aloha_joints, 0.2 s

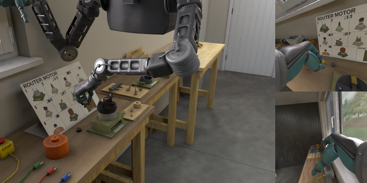R joints 7 27 28 142 49 -78 45, 475 -318 1425, 56 55 -62, 83 -40 39, 96, tips 15 -12 123, 21 106 124, 4 106 125, -13 107 122. L joints 57 19 -103 107 29 -47 62, 309 -137 1019, -19 -14 -97, -64 77 1, 2, tips 15 -33 124, 16 -56 125, 7 -45 63, -10 -43 55. Torso joints 755. Base. Camera 1146 597 1548, -81 -44 -40, -47 88 -1
[0.996, 0.323, -1.796, 1.872, 0.506, -0.814, 1.074, 0.02, 0.015, -0.033, 0.124, 0.016, -0.056, 0.125, 0.007, -0.045, 0.063, -0.010, -0.043, 0.055, 0.117, 0.469, 0.494, 2.472, 0.850, -1.357, 0.778, 1.00, 0.015, -0.012, 0.123, 0.021, 0.106, 0.124, 0.004, 0.106, 0.125, -0.013, 0.107, 0.122, 0.755, 0.000, 0.000, 0.000]

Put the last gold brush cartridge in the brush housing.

[1.109, 0.339, -1.845, 1.899, 0.706, -0.714, 0.882, 0.00, 0.016, -0.044, 0.121, 0.018, -0.046, 0.121, 0.007, -0.045, 0.063, -0.010, -0.042, 0.056, 0.117, 0.470, 0.494, 2.471, 0.850, -1.357, 0.778, 1.00, 0.015, -0.012, 0.123, 0.021, 0.106, 0.124, 0.004, 0.106, 0.125, -0.013, 0.107, 0.122, 0.755, 0.000, 0.000, 0.000]
